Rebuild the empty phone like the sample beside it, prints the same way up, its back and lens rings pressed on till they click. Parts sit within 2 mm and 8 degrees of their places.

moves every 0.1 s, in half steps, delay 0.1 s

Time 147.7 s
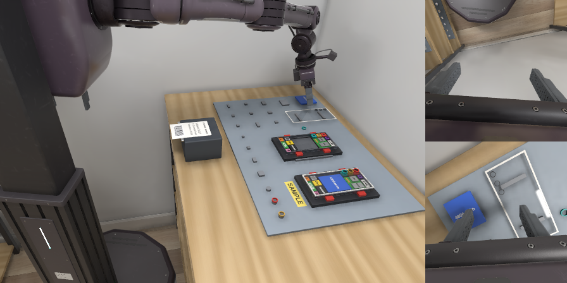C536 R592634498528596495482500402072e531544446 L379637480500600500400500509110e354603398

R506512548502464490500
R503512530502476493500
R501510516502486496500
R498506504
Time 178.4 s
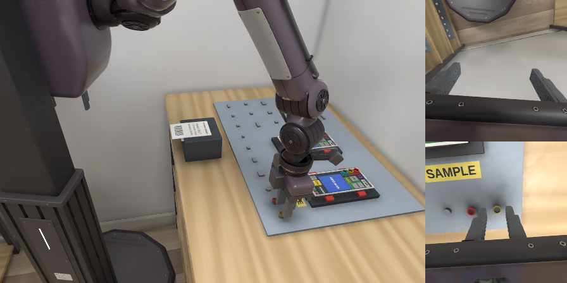C536 R545639371500600500521500402029e505505366 L379637480500600500400500509110e354603398

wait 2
R499500501
hold
R499500501
R499500501
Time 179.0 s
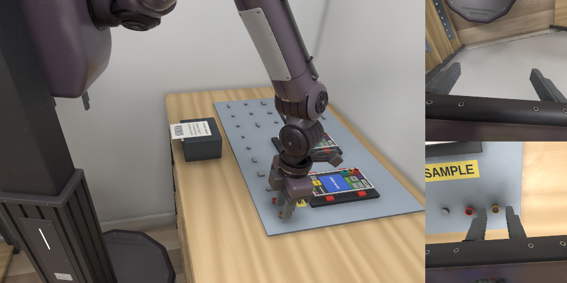C536 R545639371500600500521500402029e505505367 L379637480500600500400500508110e354604398

R499500501
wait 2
R499506501e508506503
R497514503e514504509
R499514501e516504512
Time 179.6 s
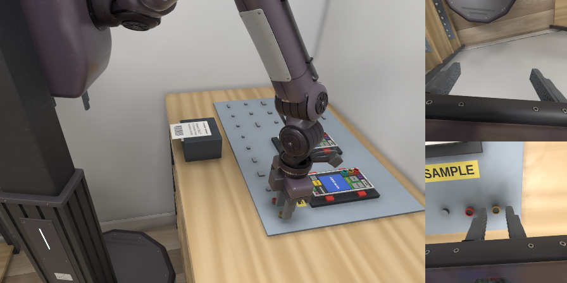C536 R545640371500600500521500402029e505505367 L379637480500600500400500508110e354603398

R497510500e514500512
Re508500506
hold
R499498499
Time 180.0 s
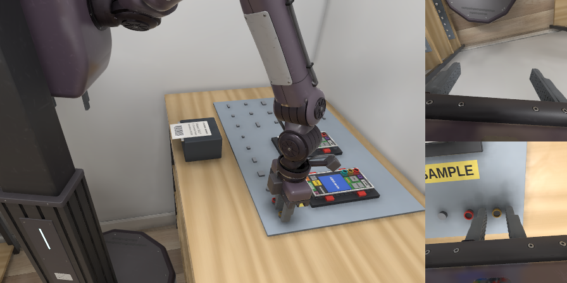C536 R545643371500600500521500402029e508506369 L379637480500600500400500509110e354603398

R499498499500500500483
hold
hold
hold
hold
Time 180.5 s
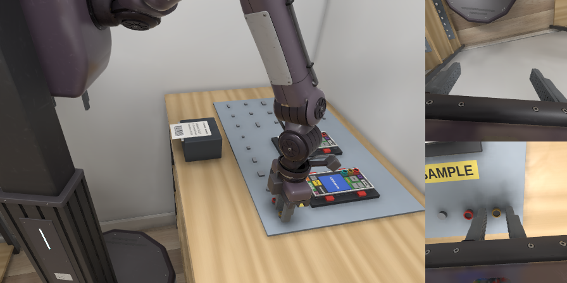C536 R545643371500600500521500402022e508506369 L379637480500600500400500508110e354603398

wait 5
R497498500
hold
hold
R499488499e501490507
R500478503e502482514
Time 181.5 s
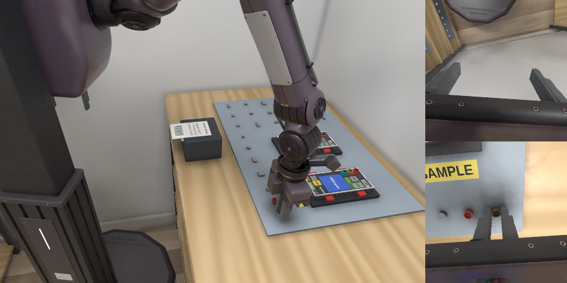C536 R544642371500600500521500402014e508506369 L379637480500600500400500508110e354603398

R508474520e510476526
R518474540e520476539
R534478564e528482545
R545480584
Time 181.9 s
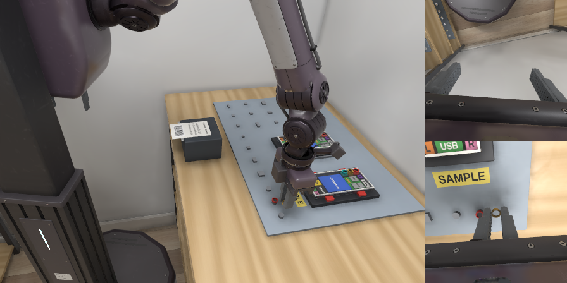C536 R548637377500600500521500402014e510501375 L379637480500600500400500508110e354604398

R551482597
R555484604
R557488606
R557490606
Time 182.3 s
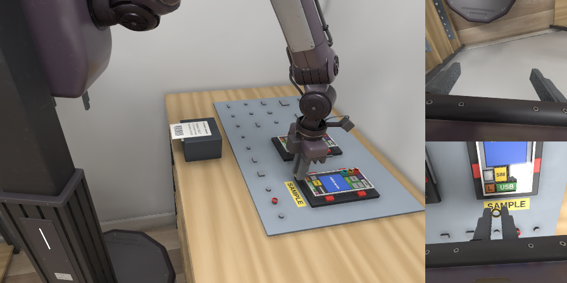C536 R560634399500600500521500402014e517501383 L379637480500600500400500509110e354604398

R557492606
R557492606e539542540
R558494604
R557498603
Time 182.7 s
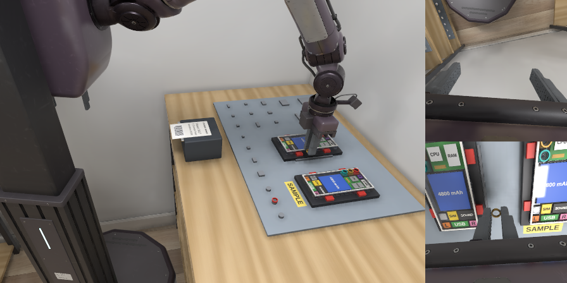C536 R573632423499600500521500402014e525508392 L379637480500600500400500509110e354603398

R553502598
R549504591500500497500
R538506571
R526506549
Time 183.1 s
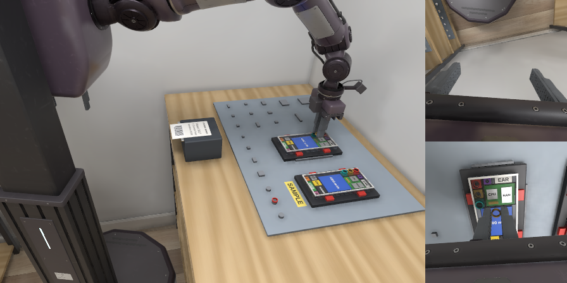C536 R584633444500600500521500402014e533519404 L379637480500600500400500508110e354603398

R516506529
R509508516
R504512507
R499514501
